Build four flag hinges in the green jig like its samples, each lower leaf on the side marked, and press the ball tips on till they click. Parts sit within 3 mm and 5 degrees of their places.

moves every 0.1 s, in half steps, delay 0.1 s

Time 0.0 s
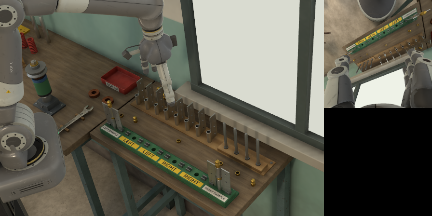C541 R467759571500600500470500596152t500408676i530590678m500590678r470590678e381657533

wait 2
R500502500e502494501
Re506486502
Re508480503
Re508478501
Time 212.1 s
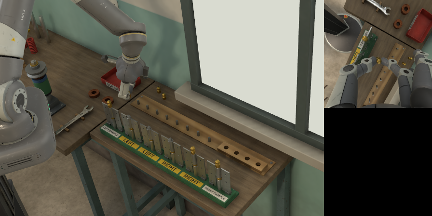C541 R429799613476596515531492595008t500485674i530601674m500516677r470603673e383659593

R503480417
R505508424r500498501
R504524446
R503530467
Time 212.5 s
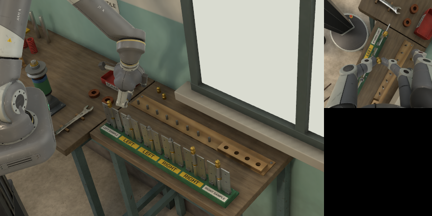C541 R430796596476596515531493595008t500485674i530599675m500516677r470599675e385652586

R501528485
R499522496
R500510500
R500502500
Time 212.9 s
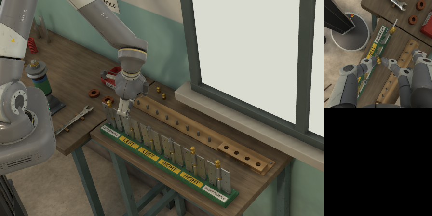C541 R430802593475596515531493595008t500485674i530599675m500516677r470599675e389655587

hold
hold
hold
R498502499498500499500
R499504497497500501500
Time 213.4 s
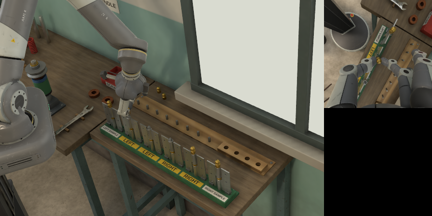C541 R430802593476596515531493595008t500485674i530599675m500516677r470599675e389656588

R499506497497500501500
R501508498
R500510500
R500510500
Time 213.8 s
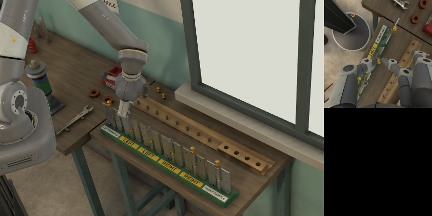C541 R430803592475596513531495595008t500485674i530599675m500516677r470599675e389657589

R500508500
R500510500
R500500500
hold
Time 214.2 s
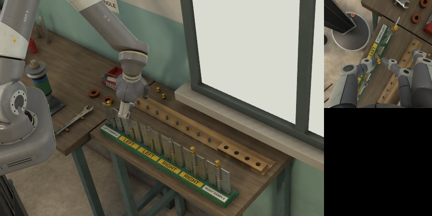C541 R430804592475596513531495595008t500485674i530599675m500516677r470599675e390658590

hold
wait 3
R500502500
R500508500
R499516497
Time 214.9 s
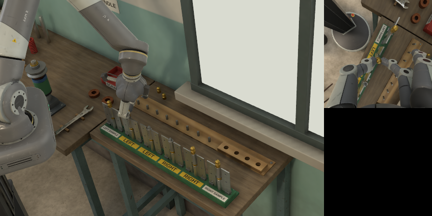C541 R430804592475596513531495595008t500485674i530599675m500516677r470599675e390657589

R499520497
R496524499
R496526499
R498522499
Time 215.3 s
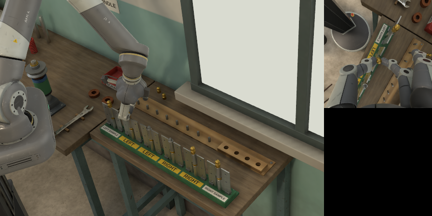C541 R430806592475596514531494595008t500486674i530599675m500517676r470599675e391659590

R499522497t500533481i500500499m500449466r500498500
hold
Ri500499500r500498501
Ri500496501r500498501
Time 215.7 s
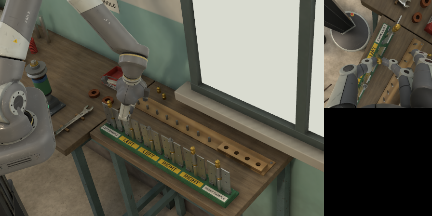C541 R430807592475596514530494595008t500486673i530598675m500517676r470596675e392659590

hold
R498520499
R498518499t500525487m500458477
R500508500t500509497i500501500m500484495
R501498503t500499500m500500501r500501500
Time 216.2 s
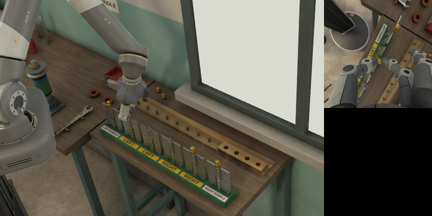C541 R430806592475596514531494595008t500486673i530594676m500518677r470595676e392659590

R501496503t500498500m500501500
R500498500t500497499m500502499
R498496499t500497499m500503499
R500492500t500493501i500514492m500504500r500514492
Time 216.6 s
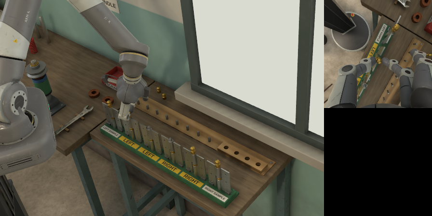C541 R430806592475596513531495595014t500483674i530595676m500520677r470596676e391659590

R500478500t500492502i500517491m500504501r500520488
R501464503i500517490m500502501r500520487
R507462517501494498500i500514490r500515489
R515470535499484497500t500497501i500513490r500510492
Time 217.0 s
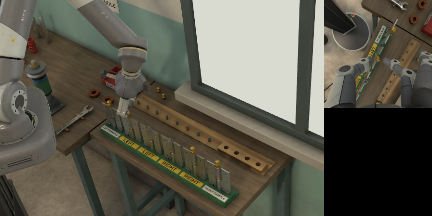C541 R430800593475596513530495595025t500476675i530613666m500524678r470615664e388655588

R522484554498468495500r500507494
R527496564499456491500
R526502564499448489500i500502498
R525506562502444488500
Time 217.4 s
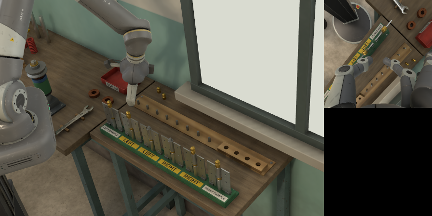C541 R435797605478597506503495600027t500474676i530624658m500524678r470624657e385656590

R525510562504444489500i500501499
R525512562504444489500
R525516562505444487500
R524518559506444487500
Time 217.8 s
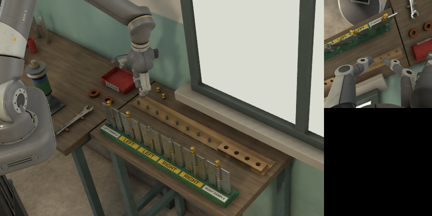C541 R441799619485599500459494591027t500474676i530625657m500524678r470624657e383662597

R523520557508444490500
R525522555510446491500
R525526555511444491500
R523528555511444493500
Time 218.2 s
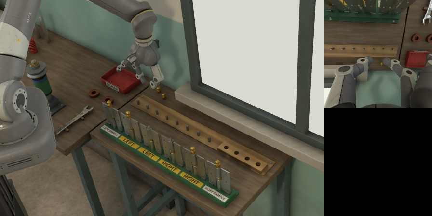C541 R447804632492600500424494564027t500474676i530625657m500524678r470624657e385668601

R522532552513444494500
R524536548513444494500
R523542544514446496500
R520544541513448498500
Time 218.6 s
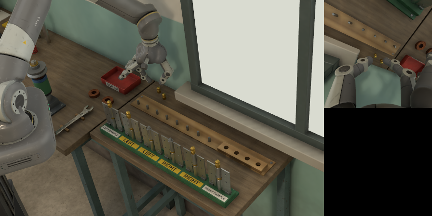C541 R452812644495600506403494525027t500474676i530625657m500524678r470624657e391675604

R516548533511452499500
R514552526511458499500
R509554518509472499500
R506552508506486500500
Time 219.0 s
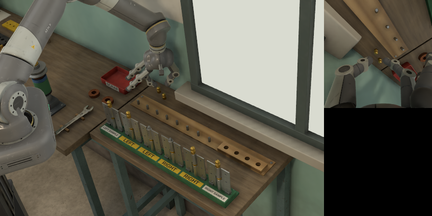C541 R456823651492599511401493489027t500474676i530625657m500524678r470624657e400685604

R501538503502494501500
R502522501
R500510500
hold
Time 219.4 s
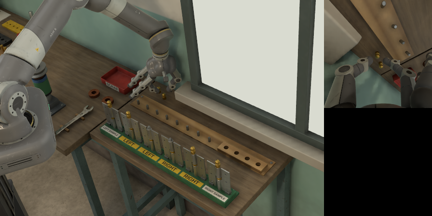C541 R456831652491599512401493485027t500474676i530625657m500524678r470624657e404692606

hold
hold
hold
R500510500
R500522500503500499500
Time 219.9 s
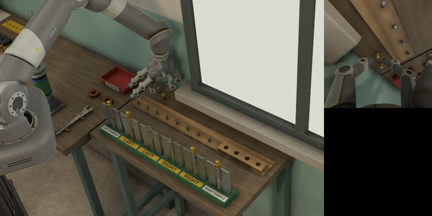C541 R456831652491599512401493485027t500474676i530625657m500524678r470624657e404692606

R499528502
R499524502t500504500m500496500
R499516502t500505500
R500510500m500496500
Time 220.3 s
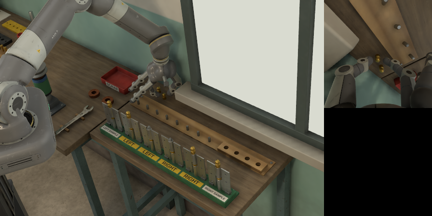C541 R456836652492599513401494485026t500474676i530625657m500523678r470624657e405695606

R501508498t500505500m500496500
Rt500505500m500496500
R500502500t500505500m500496500
Rt500505500m500496500
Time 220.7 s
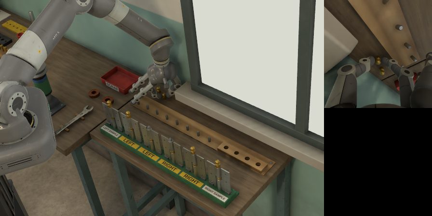C541 R456838652492599513401494485015t500480676i530625657m500518678r470624657e406697607

Rt500506498i500499501m500490497r500499501
Rt500519491i500494505m500469484r500495505
R500496500t500531482i500493506m500453469r500493506
R500476500t500535479i500492506m500449464r500492506
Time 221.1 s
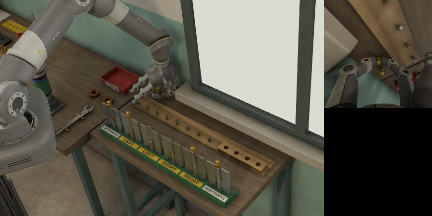C541 R456838652492599513401494485009t500483675i530622659m500516677r470622659e406697607

R499452497t500535479i500492506m500448463r500492506
R498430487t500534480i500492506r500492506
R498414476500498500500i500492505r500492505e488428475
R497410461i500492505r500492505e487418464
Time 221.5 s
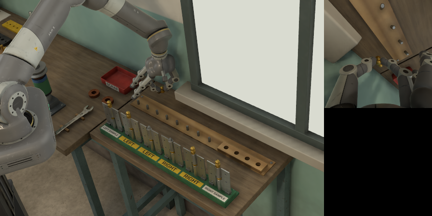C541 R456826650492599514401494485008t500485674i530612667m500516677r470612667e403689605

R494416443499498502500i500492505r500492505
R493428428499496502500i500492505r500492505
R494438420i500492505r500492504
R492446413497496501500i500492504
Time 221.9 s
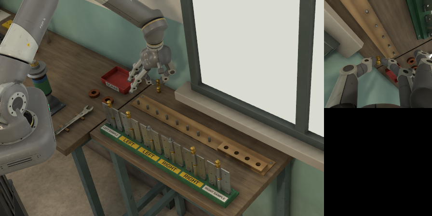C541 R454808637492599514402494483008t500485674i530602673m500516677r470602673e400671596

R492454408r500496502
R490462406499496502500r500496502
R491470404
R490476401497498501500
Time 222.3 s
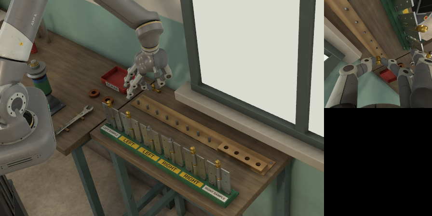C541 R452798617491599514402494480008t500485674i530596676m500516677r470596676e398657585

R490480399497496501500
R490488399
R490494399499498502500
R491502404499496502500
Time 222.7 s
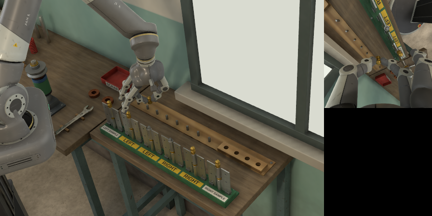C541 R450795594491599513403494478008t500485674i530596676m500516677r470595677e397649574

R491510415
R494522437
R497530461498500499500
R498528482
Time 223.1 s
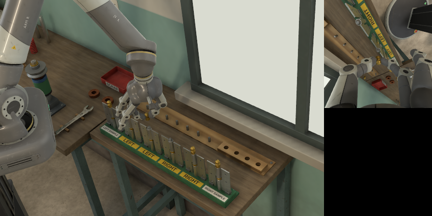C541 R449798577490599513403493476008t500485674i530596676m500516677r470595677e401647566

R499520496
R500510500
hold
R500500500
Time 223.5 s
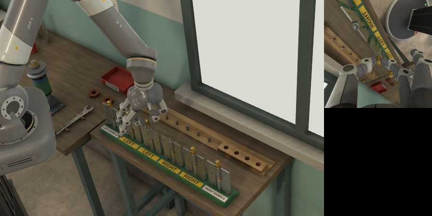C541 R448802576490599513403493476008t500485674i530596676m500516677r470595677e404649567

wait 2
R500500500499500502500
R503504499501500504500
R504506499502500505500
R502508501
R500508500
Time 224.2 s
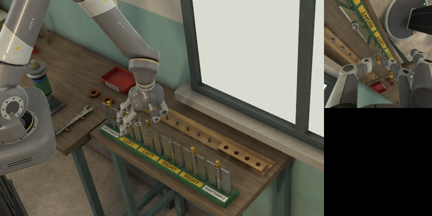C541 R449803576488598513403491476008t500485674i530596676m500516677r470595677e406650567

R498508499
R500510500
R500512500
R500500500
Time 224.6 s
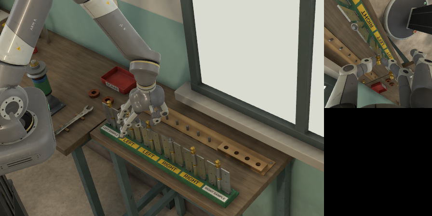C541 R449804576488598513403491476008t500485674i530596676m500516677r470595677e407651568

hold
hold
hold
hold
Rt500533481i500499501m500447462
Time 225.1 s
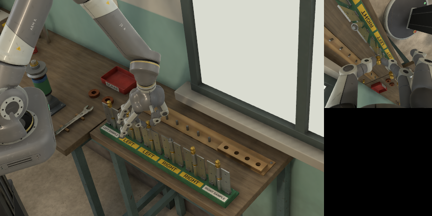C541 R449804576488598513403491476008t500485674i530596676m500516677r470595677e407651568

hold
R500506500
R498514499
R498518499
R496522499
R498526499i500500499m500448464
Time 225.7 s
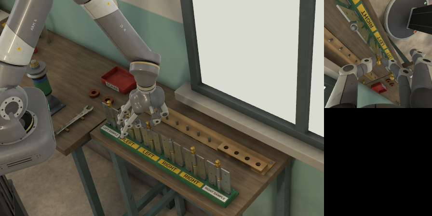C541 R449805576488598514403491476008t500485674i530595677m500516677r470595677e408652568

R496526499
R496520499
R498520499
hold
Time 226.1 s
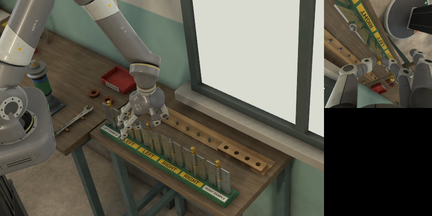C541 R448806576488598514403491476007t500486674i530595676m500516677r470595677e409652568

hold
hold
R500508500t500519491m500467484
R501498503t500502499m500496499
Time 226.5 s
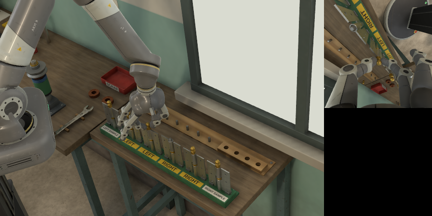C541 R448806576488598514403491476008t500486674i530595676m500516677r470595677e409652568

R501496503t500499500m500501500
R500496500t500498500m500502500
Rt500497500m500502500
R500494500t500494500i500507497m500504500r500507497
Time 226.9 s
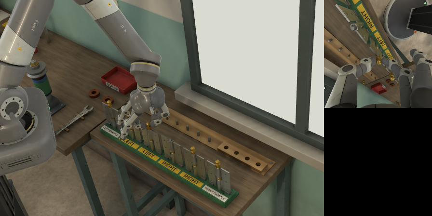C541 R449806576487598513403491476014t500483674i530595676m500520678r470595677e408652568

R500478500t500492501i500516492m500505500r500517491
R499464502i500517491m500504500r500521487
R500464517i500516489r500519487
R501470540500502500500t500497501i500514490r500512491
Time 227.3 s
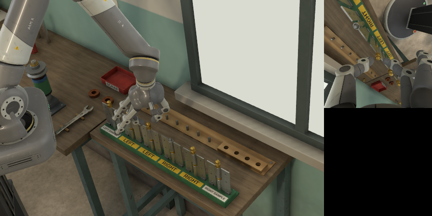C541 R449800577488598514403491476025t500476675i530611668m500524678r470612667e405649567

R502482566502504501500i500511491r500509493
R502492587502508501500i500507494
R503500596504510499500r500503497
R500506599504510499500i500503497
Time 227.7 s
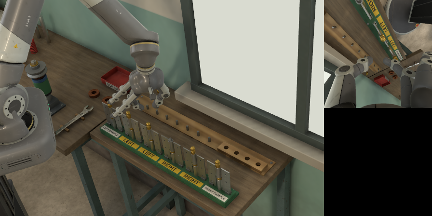C541 R449796593488598515402491481027t500474676i530620661m500524678r470623658e400649571

R500512597504512499500i500503497r500502498
R503516596504512499500r500504496
R503518596506512500500i500503497
R501520596506512500500i500503497
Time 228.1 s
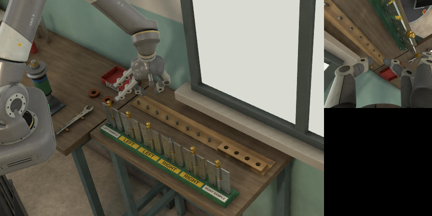C541 R449799615490598519401492489027t500474676i530619662m500524678r470622660e399654580

R502524594505512498500i500506494r500503497
R501528596505512498500i500507494
R502532594505510498500
R503538590507512498500i500504497r500503497
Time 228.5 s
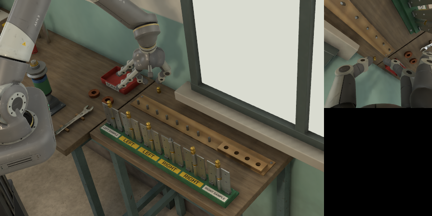C541 R450805637492597523400492498027t500474676i530621661m500524678r470621660e398662589

R502544585507512498500i500503497
R502550581505512498500
R500560572505510498500r500503497
R501566558504508499500
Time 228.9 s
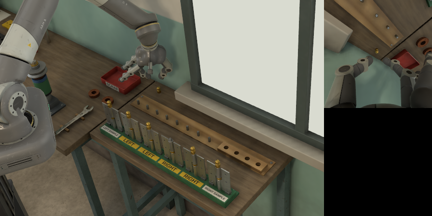C541 R450816656495596527400493507027t500474676i530624657m500524678r470620661e398674599

R503562533r500503497
R504552514503502499500r500503497
R503538503r500503497
R502522501r500503497
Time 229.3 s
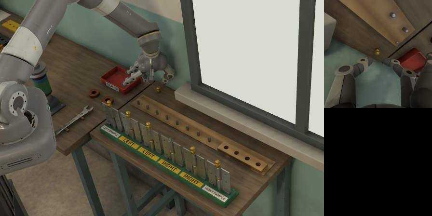C541 R450829663496596528401493510027t500474676i530625657m500524678r470617663e400686605

R501510498
Rr500505496
hold
Rr500505496
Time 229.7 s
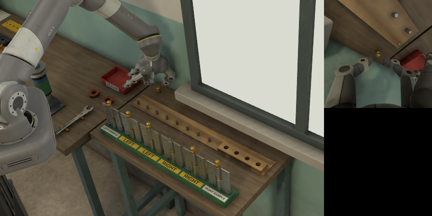C541 R450831663496596528401493510027t500474676i530625657m500524678r470617663e402689606

Rr500505496
Rr500504496
hold
Rr500504496
R500502500
R498512499
R498522499
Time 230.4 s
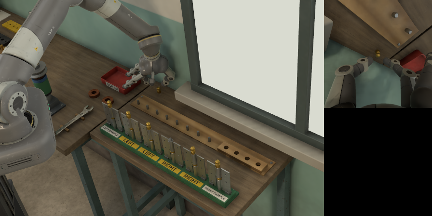C541 R450831663496596528401493510027t500474676i530625657m500524678r470621660e402689606

R500526500501500498500
R500526500t500504500m500496500r500504497
R500518500t500505500m500495500
R500510500
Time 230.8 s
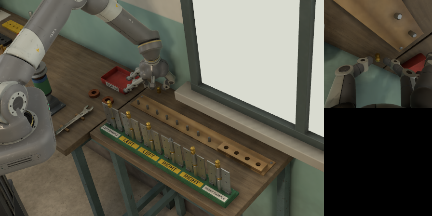C541 R450836663497596528401494510026t500474676i530625657m500524678r470622660e403692607

R500506500t500505500m500495500
R500504500t500505500m500495500
Rt500505500m500495500
Rt500502500m500495500
